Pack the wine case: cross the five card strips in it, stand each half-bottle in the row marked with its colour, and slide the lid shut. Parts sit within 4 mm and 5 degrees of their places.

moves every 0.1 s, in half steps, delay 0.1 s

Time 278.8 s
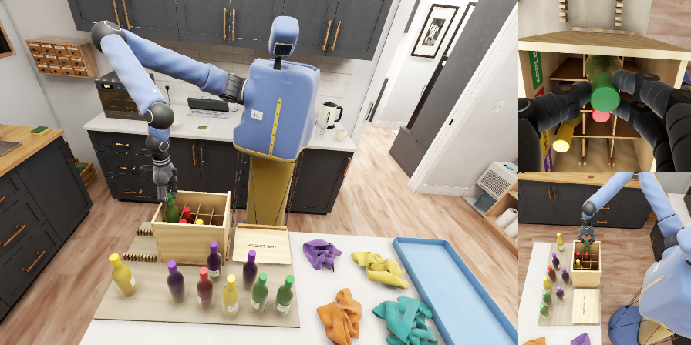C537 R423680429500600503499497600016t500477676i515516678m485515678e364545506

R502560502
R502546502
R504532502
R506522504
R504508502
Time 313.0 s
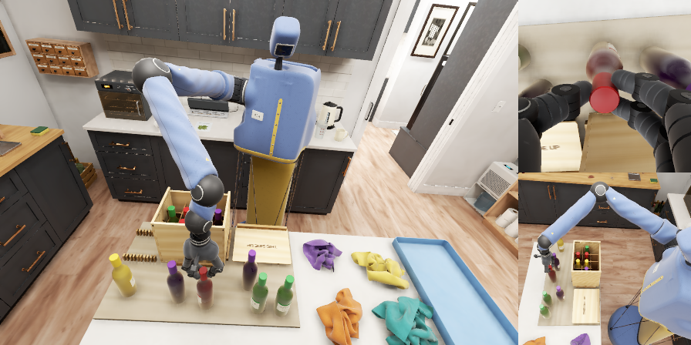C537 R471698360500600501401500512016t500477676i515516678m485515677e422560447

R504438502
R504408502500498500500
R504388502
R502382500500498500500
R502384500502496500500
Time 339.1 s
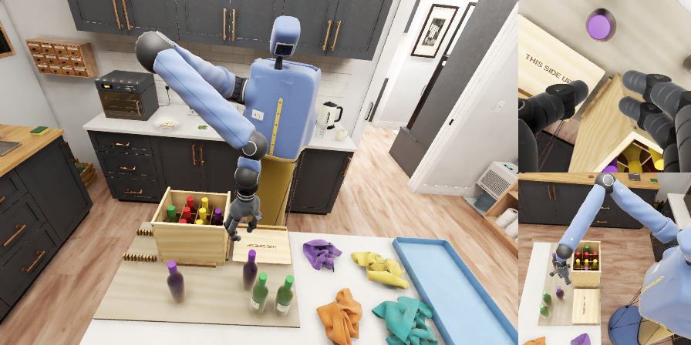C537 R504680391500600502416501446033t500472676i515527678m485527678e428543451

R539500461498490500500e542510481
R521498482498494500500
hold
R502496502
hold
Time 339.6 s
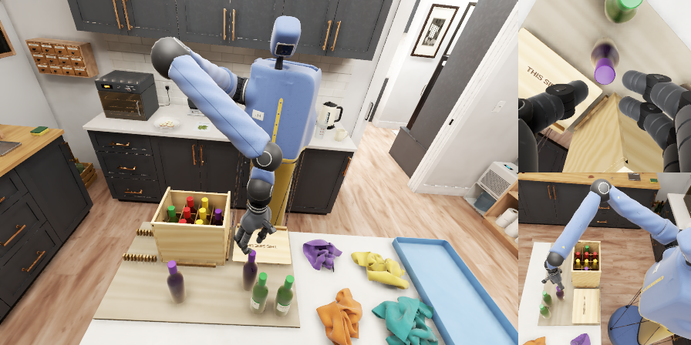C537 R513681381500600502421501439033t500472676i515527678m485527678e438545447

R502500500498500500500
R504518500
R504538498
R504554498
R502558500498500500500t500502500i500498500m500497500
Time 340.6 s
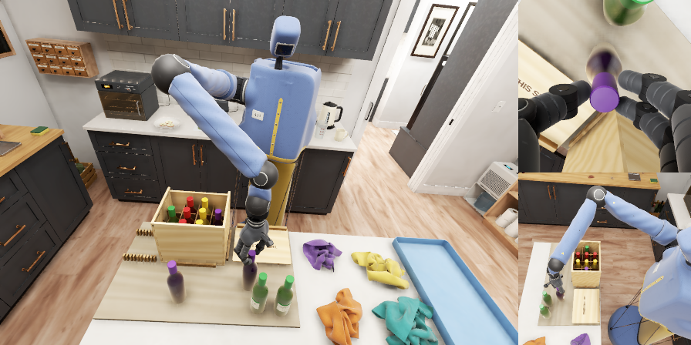C537 R513698381500600500421500439025t500474676i515522678m485521678e439556442

Ri500495500m500495500
Ri500495500m500495500
Ri500495500m500500499
Ri500495500
Rt500509497i500494497m500492497
Rt500519493i500487494m500484494
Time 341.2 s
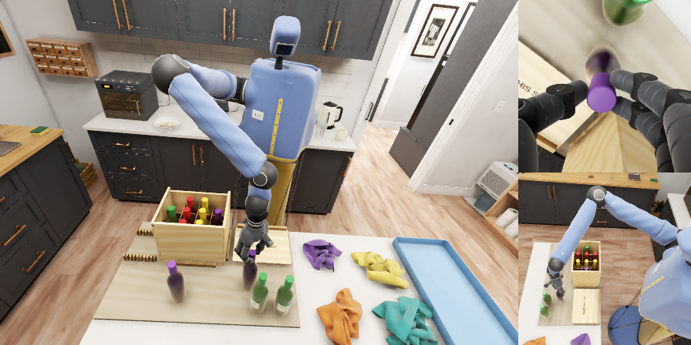C537 R513698381500600500421500439021t500472676i515515679m485517678e438556442

Rt500519493
Rt500521492i500485493m500484494
R502476502t500521492i500484493m500483494
R502448502500498500500t500522491m500482493
R504414500t500525490i500481492m500480492
R504390502500498500500t500527488i500479490m500478490
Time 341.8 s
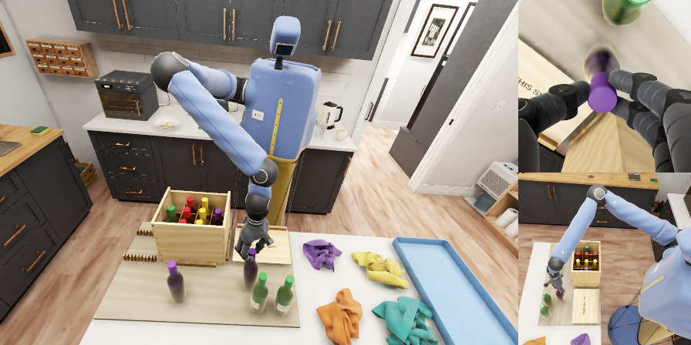C537 R512694381500600500421500438017t500475676i515514678m485514678e438553443

R504382502502496500500t500529487i500478489m500476489
R504384502
R504386500502498500500
R502388498502498500500
R502388500
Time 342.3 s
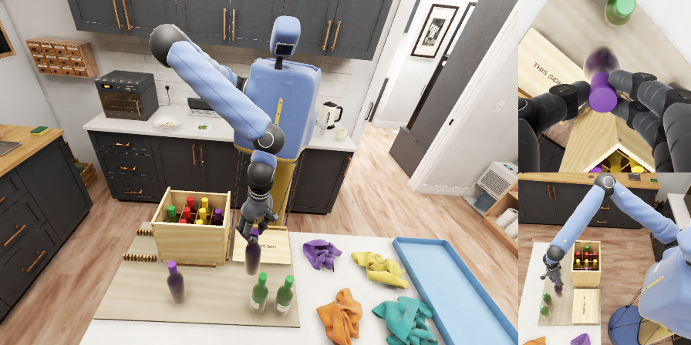C537 R513665381501600500423501436016t500475676i515513677m485514678e437535452

R504388502500496500500e520440534
R504392504
R499396508502496502500
R491412517
R484428527
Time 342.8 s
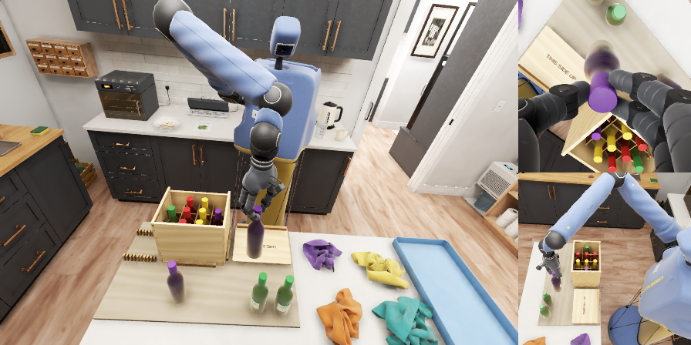C537 R512637381500600500425501434016t500475676i515513677m485514678e440519462

R475446538500498500500
R464460551
R455474567500498500500
R446484578502496502500
R441490586502496502500
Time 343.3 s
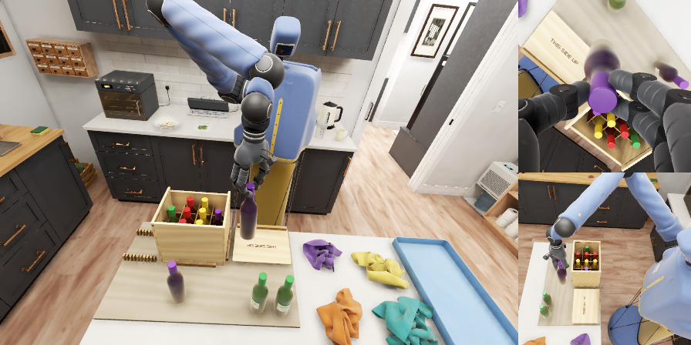C537 R504625392500600500426500433016t500475676i515513677m485514678e429511474

R441494586
R441494586500498500500
R441494588e425492563
R441494588502498502500e431492563
R443494586502496502500e433498563
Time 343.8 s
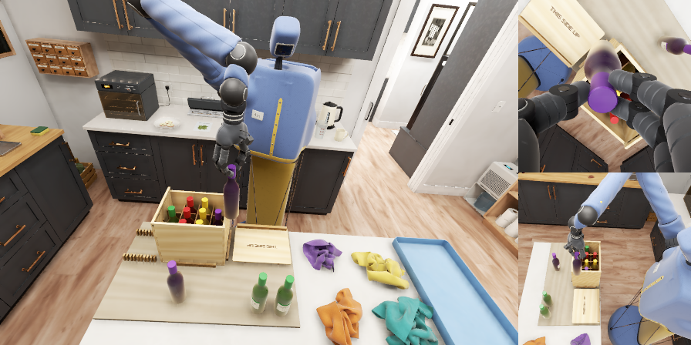C537 R486624416500600499428499431016t500475676i515513677m485514678e408508490

R446496582e435502563
R450498574502498500500e441506558
R463506559502498500500e455510543
R476520546e468514526
R491538535502498502500
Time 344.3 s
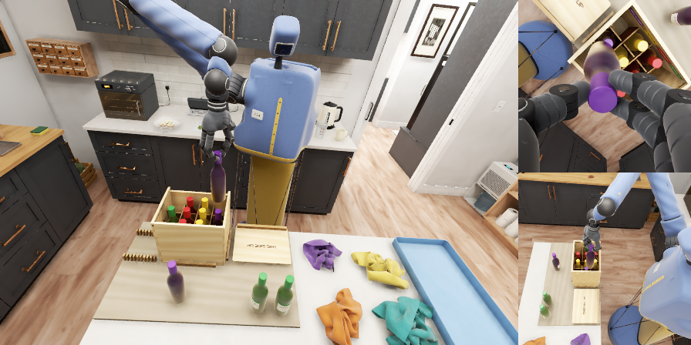C537 R472625436499600498429498429016t500475676i515513677m485514678e392508507

R502550526
R508568521
R515578517t500528487i500479490m500475488e489542459
R515568513e493536461
R511548511e494528473
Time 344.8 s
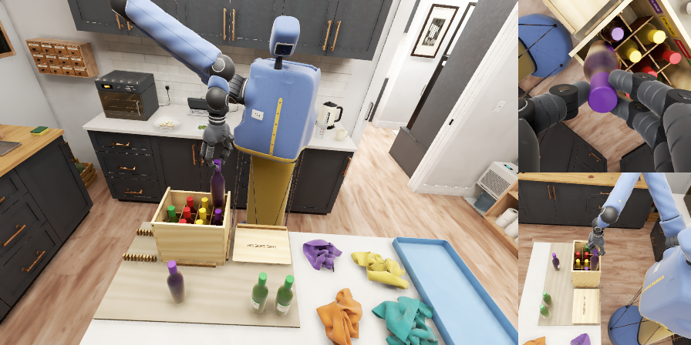C537 R472642443498600499430498429016t500475676i515513677m485514678e388515501

R507522509e493518489
Re492510499
hold
hold
R504496500
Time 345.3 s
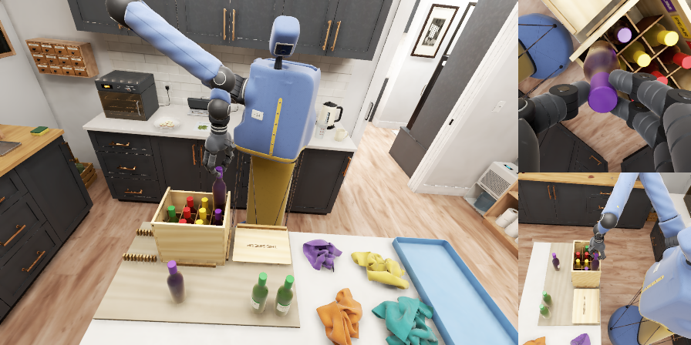C537 R473649445498600499430498429016t500475676i515513677m485514678e388519497

R506498500
R506502502
R508504507
R508504507
R506504504500500502500
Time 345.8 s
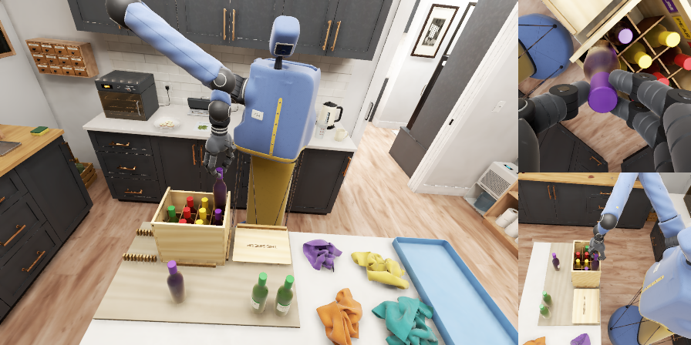C537 R473651445498600499430498429016t500475676i515513677m485514678e388520496

R504504502
R504504500
R504506502e498506496
R504506502e498506496
R504502502e496508498
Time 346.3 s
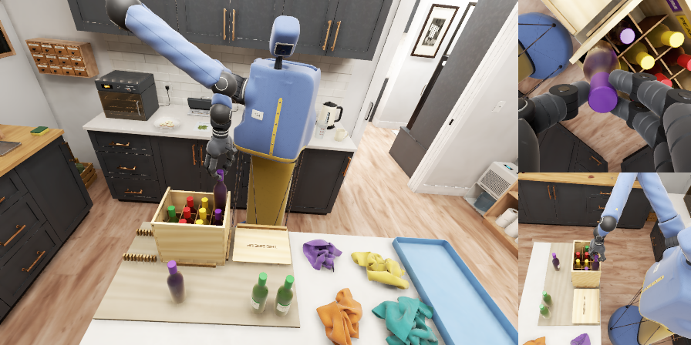C537 R473654445498600499430498429016t500475676i515513677m485514678e389521494

R504498502e494508502
Re494504504
hold
hold
R504522502t500526489i500481491m500476488
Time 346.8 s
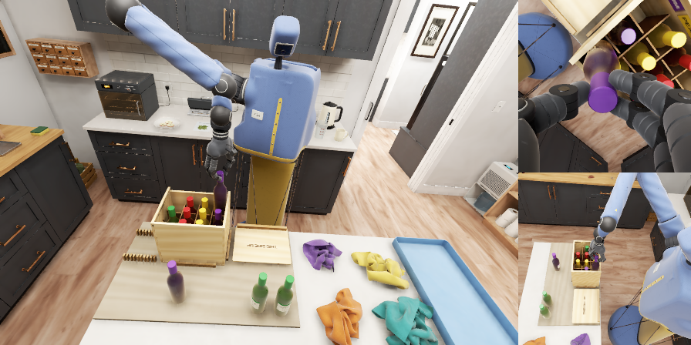C537 R474655446498600499430498429016t500475676i515513677m485514678e389521493

R504550502t500521492i500484493m500479490e494536471
R502572500504500496500t500519493i500486494m500481491e489552465
R500578500506502494500t500517494i500488495m500483492e481562464
R498568500509502491500t500516495i500489496m500484493e470566476
R498552500513500485500t500515495i500490496m500485493e463562491
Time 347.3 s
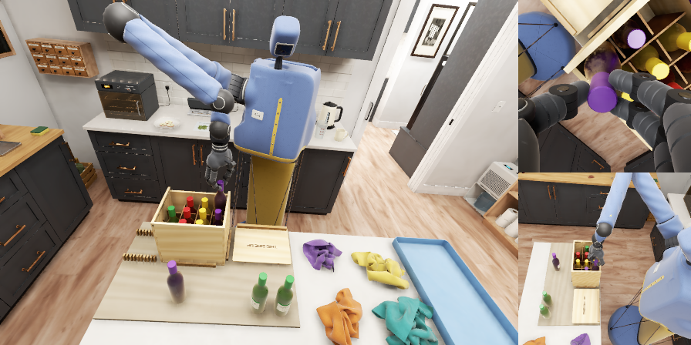C537 R474670445500600502430501429017t500475676i515513677m485514678e388531485

R500536500513500483500t500514495m500486494
R500528500515500483500i500492497
R500528500515500483500m500487494
R500528498515500483500m500488495
R500528498517500483500
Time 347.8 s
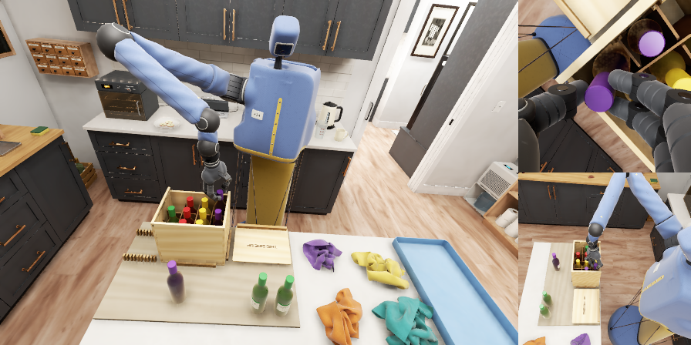C537 R473683445514598515431520430017t500473677i515513677m485513677e379546484

R500530498517500483500t500515494i500493497
R500532500513502485500m500488495
R500532502511502489500
R502528502509500493500i500492497e495532492
R506526502506500494500e497526492
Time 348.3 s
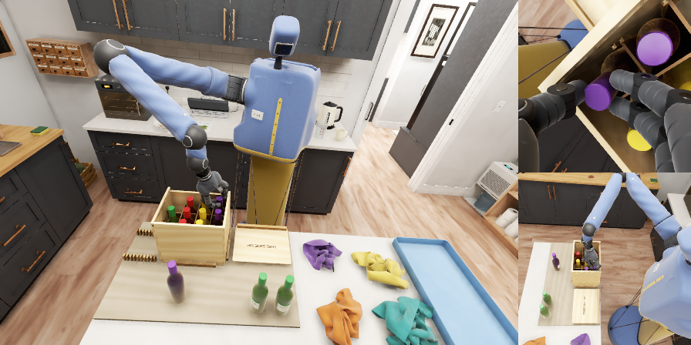C537 R472692445525593526434536434020t500472677i515515678m485515677e374558482

R506512502e498516496
hold
R502504502
R502504502
R502494500500500500500i500493498m500489496
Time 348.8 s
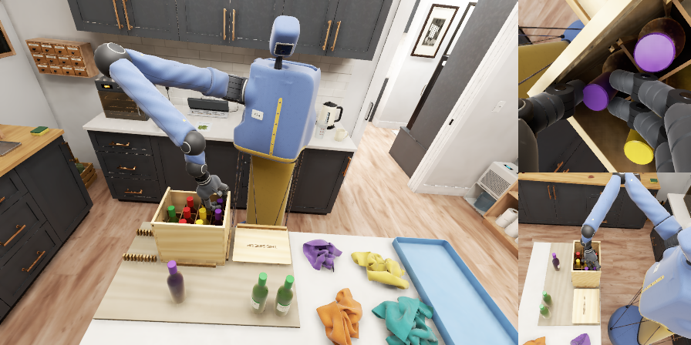C537 R472695445527592528435539435021t500471677i515514677m485514677e374560481

hold
hold
hold
R502494502500500500500
hold
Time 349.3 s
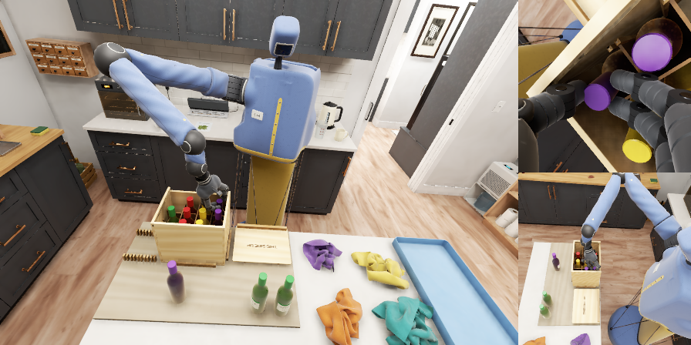C537 R472695444526593527434537435021t500472677i515515678m485515677e375559481

hold
hold
R502494500500500500500
hold
R504494502
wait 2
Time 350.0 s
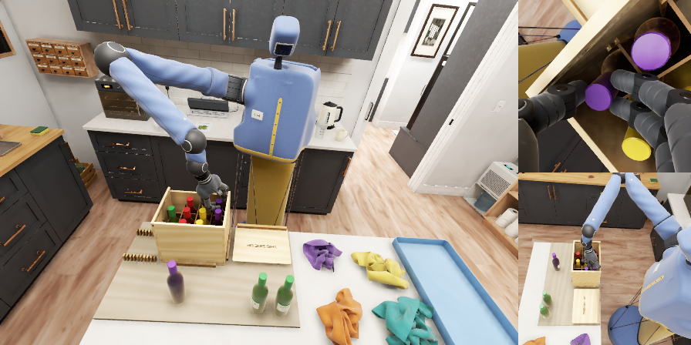C537 R472695444525593526434536434020t500473677i515515678m485515677e375558481

hold
R504498502t500510497i500494498m500491497
Rt500502499i500499499m500498499
Rt500499500i500501500m500501500
R502498500t500498500i500502500m500503500
Ri500502500m500502500
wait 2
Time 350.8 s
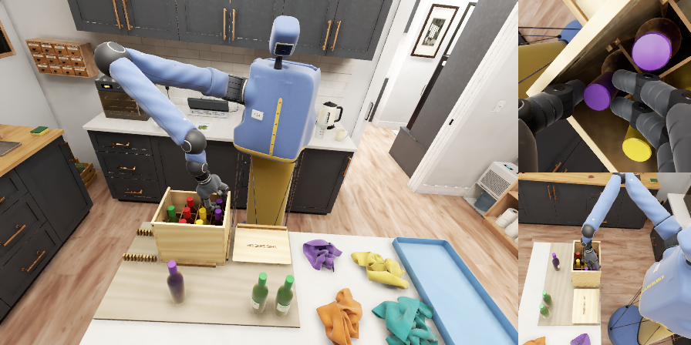C537 R472695444526593526434537434026t500470677i515517678m485518677e375559481

hold
R502492502502500498500
R500476500504500496500t500501499
R498462498t500497499i500506500m500507500
R500452498496500504500i500509500m500509500
R502450498487500511500t500498500
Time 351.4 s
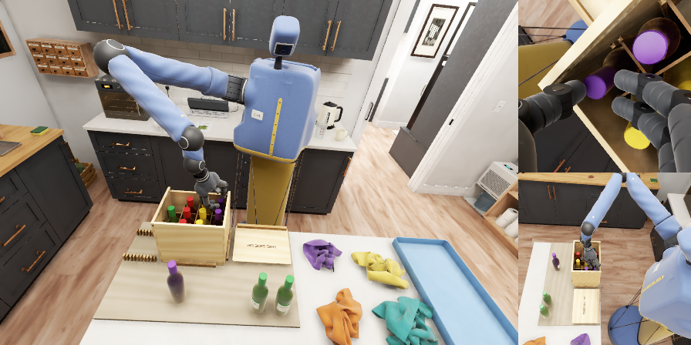C537 R471690444527592528434539435030t500468676i515521678m485521677e374557483

R504450500478500520500t500502500
R506456502476500524500t500504500e534434505
R506458496474502526500
R499464482476504524500
R491478463485508519500
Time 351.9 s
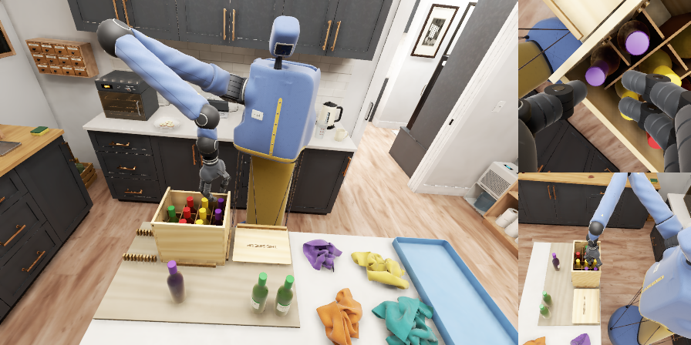C537 R471678442508599508429511431033t500471676i515527678m485527677e380541486

R482490442491514511500
R472500420496520506500
R467506405498522502500e510516479
R465508401500524502500e512518475
R467506401500524502500e512522473
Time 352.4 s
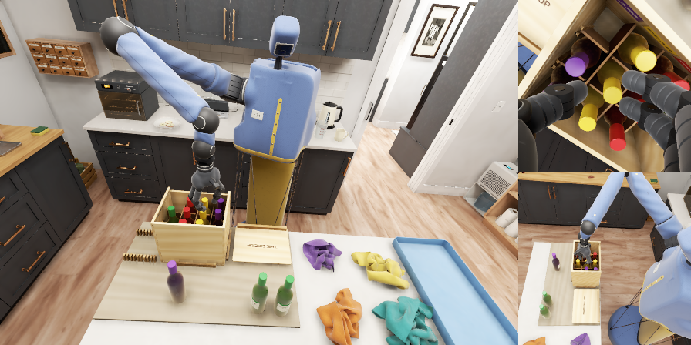C537 R463678422502600502418503443033t500471676i515527678m485527677e386539481

R469506401498524502500e514524471
R467504401498524502500e518524469
R466506399498524502500e521528465
R467508401498524500500e525530462
R466508399498524500500
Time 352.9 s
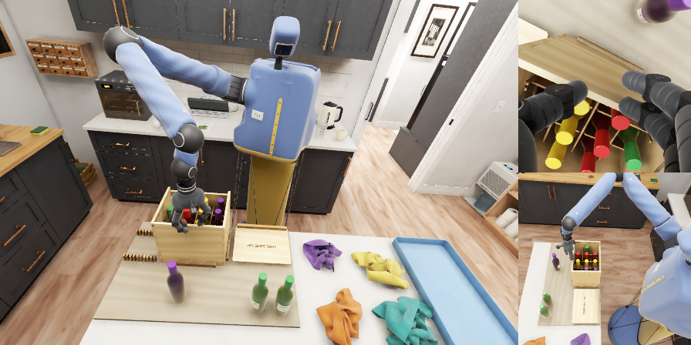C537 R453680395501600503407502463033t500471676i515527678m485527677e391545473

R467508401498524502500
R467506403498524502500
R473504412498522502500
R479504432498516502500
R487502455498510502500
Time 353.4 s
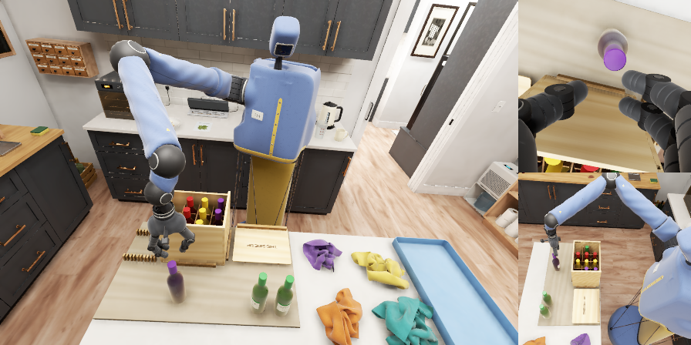C537 R444683369502600503401502483033t500471676i515527678m485527677e400552462

R495500482
hold
hold
R504516500496502502500
R506536500496502504500
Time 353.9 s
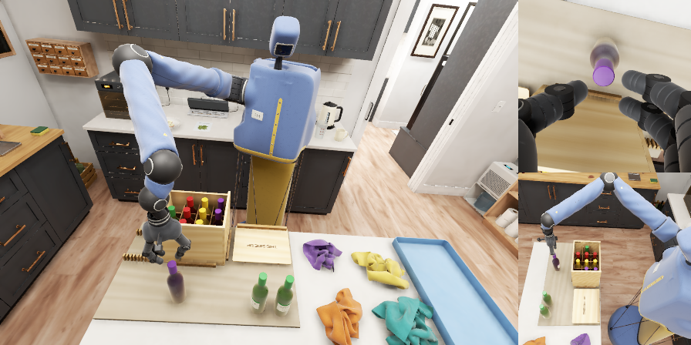C537 R442683365501600502401501486033t500471676i515527678m485527677e402554459

R506552500
R504552500t500503500i500496500m500497500
R502544502t500504500
R502530502498500500500i500495500m500497500
R502514502t500499500i500495500m500497500
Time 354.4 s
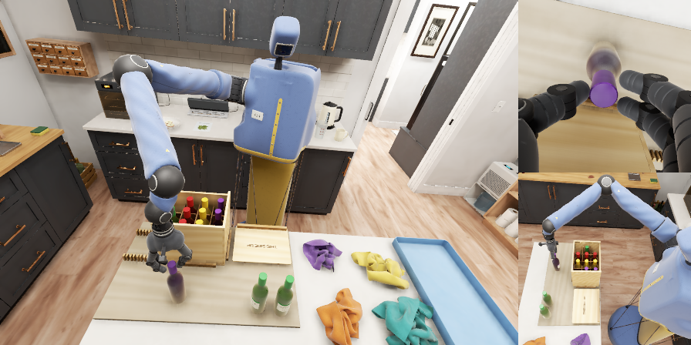C537 R443696365500600501401500487028t500474676i515523678m485524677e402562457

Ri500495500m500497500
R504496502i500495500m500497500
Ri500495500m500497500
Ri500495500m500497500
Ri500501500m500497501
